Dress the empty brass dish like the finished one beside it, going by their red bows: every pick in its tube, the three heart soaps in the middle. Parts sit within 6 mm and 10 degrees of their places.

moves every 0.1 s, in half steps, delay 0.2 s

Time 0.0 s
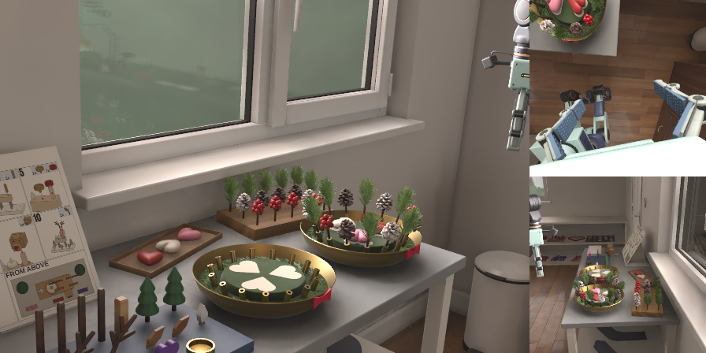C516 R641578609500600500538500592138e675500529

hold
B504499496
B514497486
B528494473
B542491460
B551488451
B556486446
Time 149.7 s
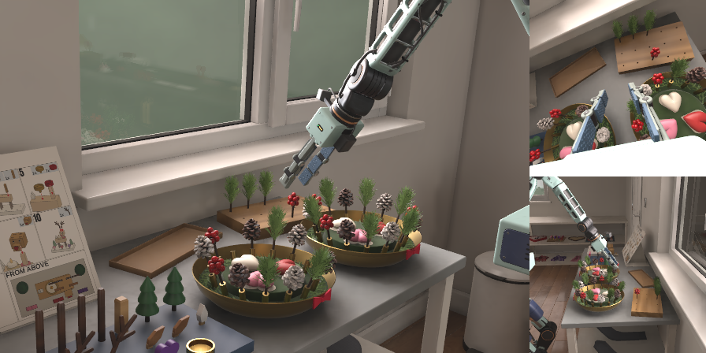C516 R524602609456583535569506572048e599476551

R484500607500472494500
R482500605500472494500
R484502607500472496500
R486504607500472496500
R486504605500472494500
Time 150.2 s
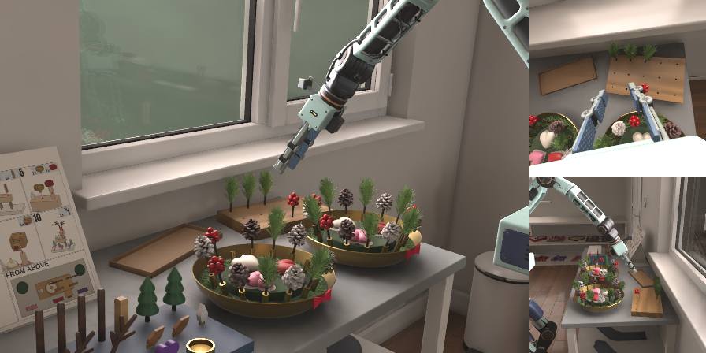C516 R520601638455586522547502588048e596487572

R482514603500474494500e470596566
R478530597500474494500e466616564
R478540569502476496500e475610555
R484542537502482498500
R489528513
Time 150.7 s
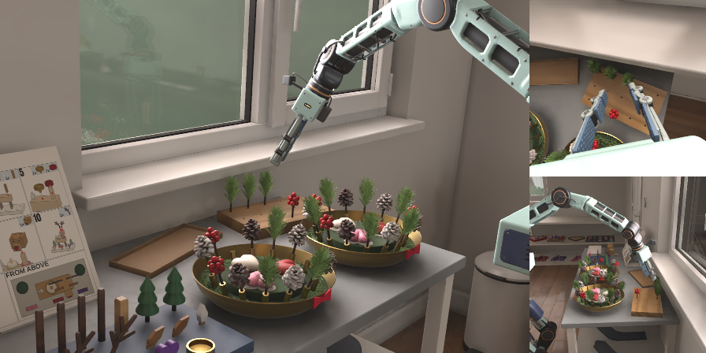C516 R515607668457590508520501598048e589518594

R494512506502498502500
hold
hold
hold
hold
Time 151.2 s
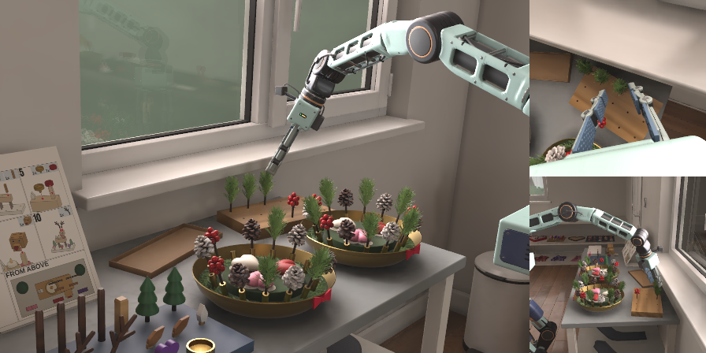C516 R513612671457590506514500599048e588524596

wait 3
R498498500
hold
R500500500
hold
R500502502
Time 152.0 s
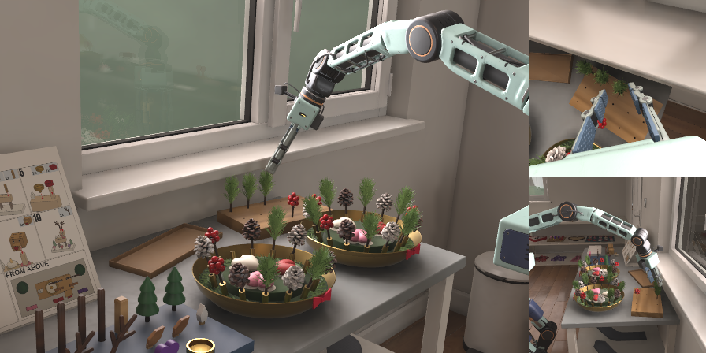C516 R513612671457590506514500599048e588524596

R494512506
R488524507e486536505
R486538507
R486544503500498500500
R490540501
R494530502
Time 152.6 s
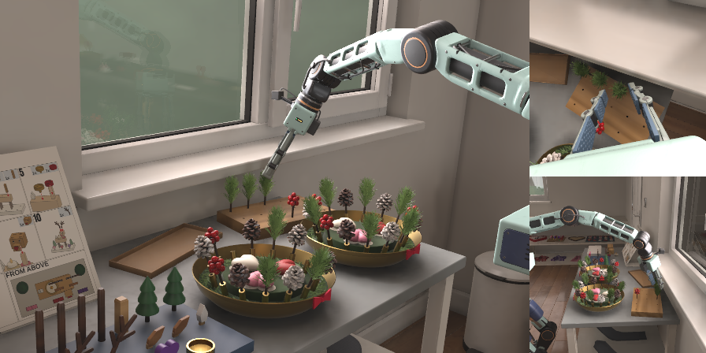C516 R510618673457590506513500599048e586533598

R496516500
hold
R500500500
R500500500500500500487
hold
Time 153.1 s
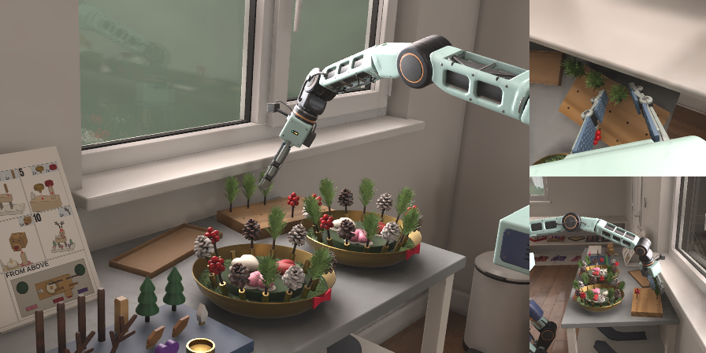C516 R509623673457590506513500599048e585536598

hold
hold
hold
R500500500500500500496
hold
hold
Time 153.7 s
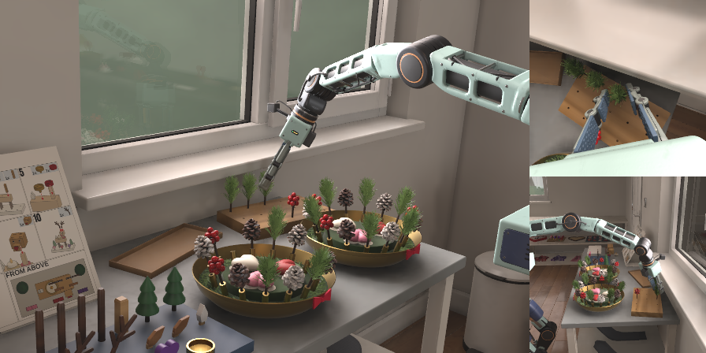C516 R509623673457590506513500599038e585536598

R500482500
R500460500
R499436490498500498500
R493424476496498498500
R485440443494496496500
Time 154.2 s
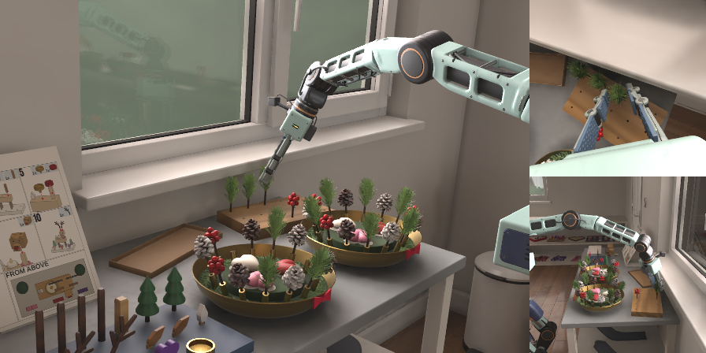C516 R509618673457590506513500599038e585534598

R479468413492494494500
R476486398492494494500
R476490396492494494500e485446453
R476492396490494493500
R476494398490494493500
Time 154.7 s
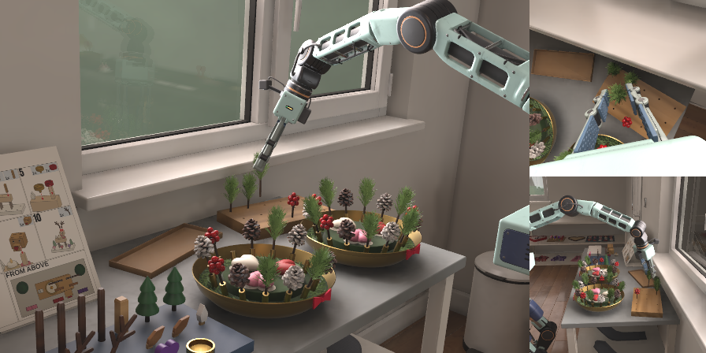C516 R503606650461592498509506599038e581515585

R476494400490494493500
R476492398492494494500
R478492397492494494500
R476494398490494493500
R476494400490494493500e492482463
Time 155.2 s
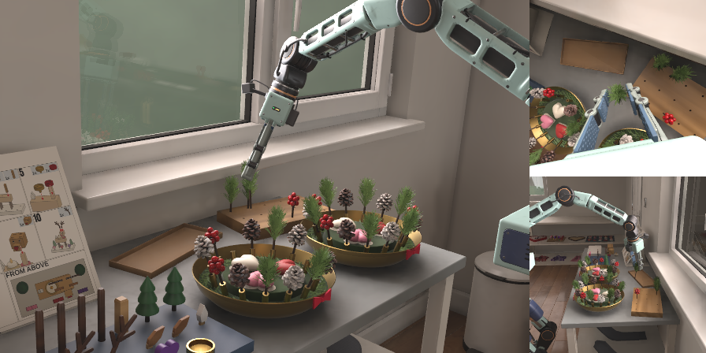C516 R497604622466593489504513599038e576506571

R476494398490494495500
R478492399492494496500
R476494398492494494500
R478504397492494494500
R483514407492494496500
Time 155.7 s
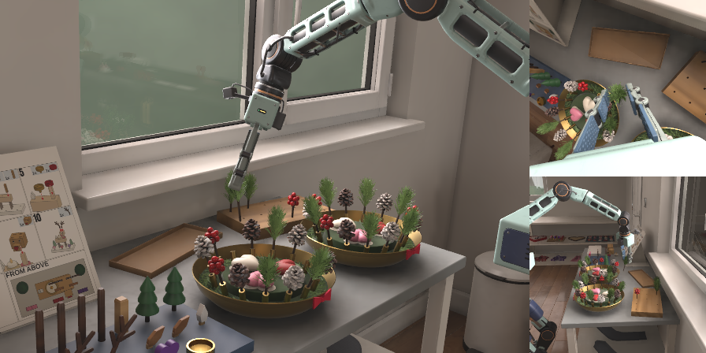C516 R491603597471594481500520598038e574502562

R494526438492496498500
R504534472
R505524490
hold
hold
